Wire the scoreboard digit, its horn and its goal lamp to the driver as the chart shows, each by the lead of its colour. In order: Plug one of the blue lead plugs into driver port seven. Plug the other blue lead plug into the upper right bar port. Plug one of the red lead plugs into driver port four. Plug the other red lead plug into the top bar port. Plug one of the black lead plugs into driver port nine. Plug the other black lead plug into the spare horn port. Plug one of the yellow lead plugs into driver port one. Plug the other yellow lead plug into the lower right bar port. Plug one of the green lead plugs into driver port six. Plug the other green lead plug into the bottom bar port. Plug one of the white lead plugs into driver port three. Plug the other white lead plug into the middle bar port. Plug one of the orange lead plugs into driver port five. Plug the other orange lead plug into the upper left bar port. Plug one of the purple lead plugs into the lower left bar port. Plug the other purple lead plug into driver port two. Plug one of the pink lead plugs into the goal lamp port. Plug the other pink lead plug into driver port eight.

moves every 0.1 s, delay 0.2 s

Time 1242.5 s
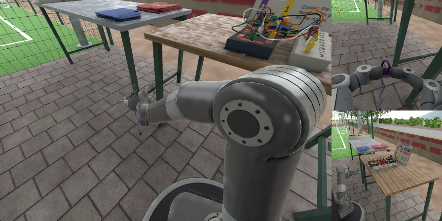C546 R456622392456531585588497547007t500483657i530625657m500514660r470619662e535535277 E517546

R500480500e500481500
R500482500e500481501
R500481499e500480501
R500479500e500479500
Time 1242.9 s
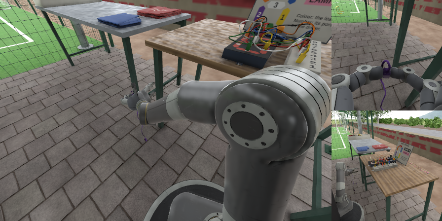C546 R456621392457531585588497547007t500483657i530625657m500514660r470619662e535534276 E517546

R500478500e500479499
R500480500e500480500
R501480500e500480500
R501480500e500480500
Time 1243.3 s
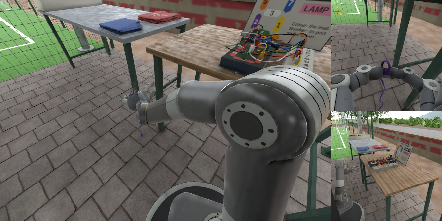C546 R456621392456531585588497547007t500483657i530625657m500514660r470619662e535534276 E517546

R500479500e500480500
R500480500e500480500
R500481500e500480501
R500479500e500480500
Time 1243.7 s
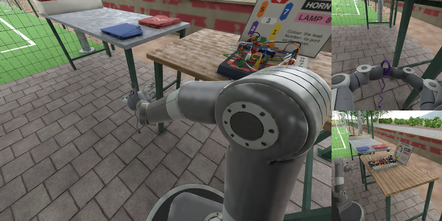C546 R456621392456531585588497547007t500483657i530625657m500514660r470619662e535534276 E517546

R500479500e500480500
R500480500e500480500
R500481500e499481501
R500481500e500480501
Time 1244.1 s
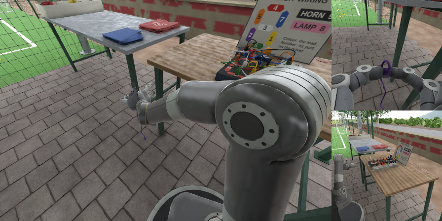C546 R456621392456531585588497547007t500483657i530625657m500514660r470619662e535534276 E517546

R500479500e500480500
R500479500e500480499
R500480499e500480500
R500480500e500480500
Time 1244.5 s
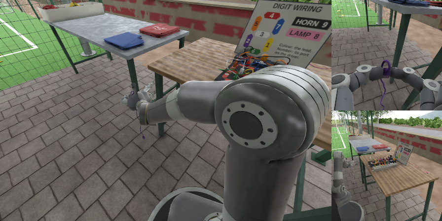C546 R456621392457531585588497547007t500483657i530625657m500514660r470619662e535534276 E517546

R501480500e500480500
R500479500e500480500
R500479500e500480500
R500481500e500480501
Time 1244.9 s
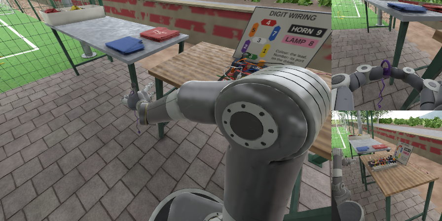C546 R456621392457531585588497547007t500483657i530625657m500514660r470619662e535534276 E517546

R500481500e500480501
R500479500e500480499
R501479500e500480499
R500480500e500480500
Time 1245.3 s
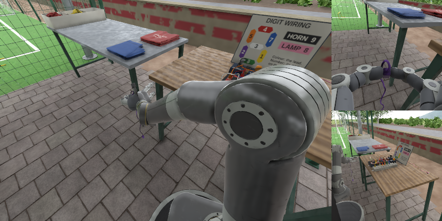C546 R456621392456531585588497547007t500483657i530625657m500514660r470619662e535534276 E517546

R500481500e500480501
R500480500e500480500
R500479500e500480499
R500480500e500480500
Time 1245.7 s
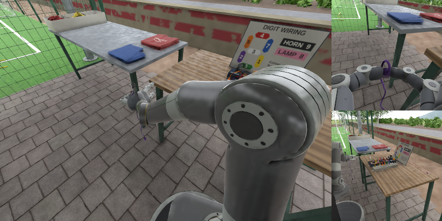C546 R456621392457531585588497547007t500483657i530625657m500514660r470619662e535534276 E517546

R500480500e500480500
R500481500e500480501
R500483499e499481502
R501487500e499482504
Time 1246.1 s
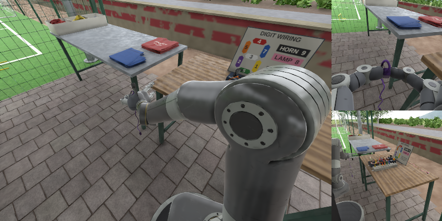C546 R456621392457531585588497547007t500483657i530625657m500514660r470619662e535534276 E517546

R500490500e499487503
R500493500e500493501
R500496500
hold
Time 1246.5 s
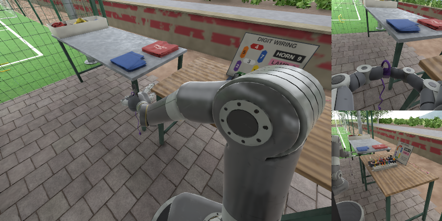C546 R456623392456531585588497547007t500483657i530625657m500514660r470619662e535536278 E517546

hold
hold
hold
hold
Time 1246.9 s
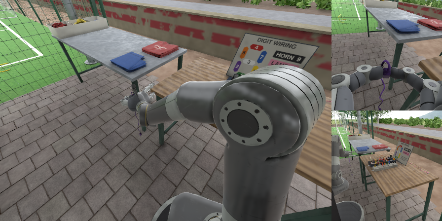C546 R456623392456531585588497547007t500483657i530625657m500514660r470619662e535536277 E517546

R500496499e500496500
R500491499e500491500
R501486500e500486500
R501481500e500482500
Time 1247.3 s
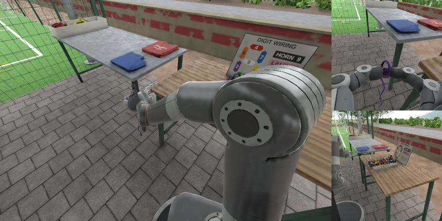C546 R456623392456531585588497547007t500483657i530625657m500514660r470619662e535535277 E517546

R500476500e500479498
R500473500e501478496
R500476500e500479498
R500480500e500480500
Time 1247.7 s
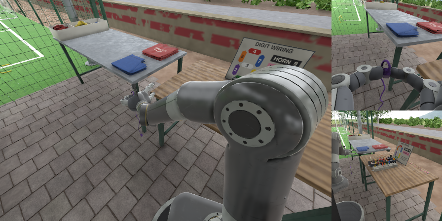C546 R456622392456531585588497547007t500483657i530625657m500514660r470619662e535534276 E517546

R500481500e500481500
R500481500e500481500
R500480500e500480500
R500479500e500480500
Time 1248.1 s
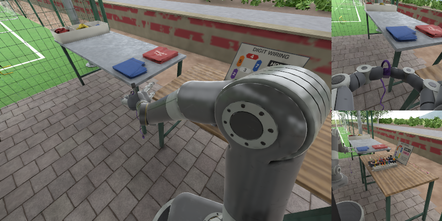C546 R456621392457531585588497547007t500483657i530625657m500514660r470619662e535534276 E517546

R500480500e500480500
R500480499e500480500
R500480500e500480500
R501480500e500480500
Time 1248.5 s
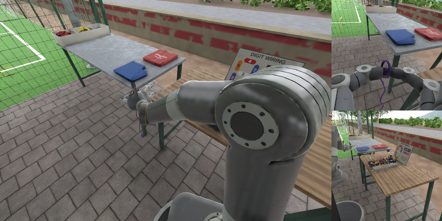C546 R456621392457531585588497547007t500483657i530625657m500514660r470619662e535534276 E517546

R501480500e500480500
R500480500e500480500
R500480500e500480500
R500480500e500480500
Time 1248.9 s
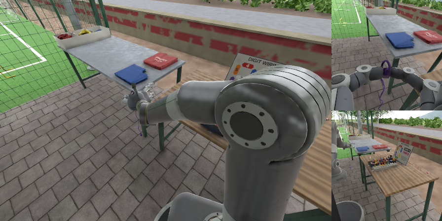C546 R456621392457531585588497547007t500483657i530625657m500514660r470619662e535534276 E517546

R500480500e500480500
R500481500e500481501
R500485500e499482503
R500491500e499486504
